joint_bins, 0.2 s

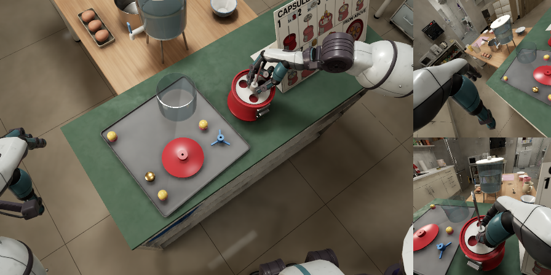R joints 112 35 -75 105 81 -49 55, 724 117 121, -28 55 -79, 90 45 -1, 7, tips 22 40 153, 24 78 154, 9 56 79. L joints 30 76 56 102 82 -106 0, 492 696 326, 0 0 -100, -100 0 0, 119, tips 21 14 152, 30 -130 154, 6 -130 154. Torso joints 331. Camera 271 401 962, 34 -10 -93, -21 -98 3

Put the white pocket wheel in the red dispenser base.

128 128 128 128 128 128 128 17 128 128 128 128 130 128 128 128 128 128 128 128 128 128 128 128 255 128 128 128 128 128 128 128 128 128 128
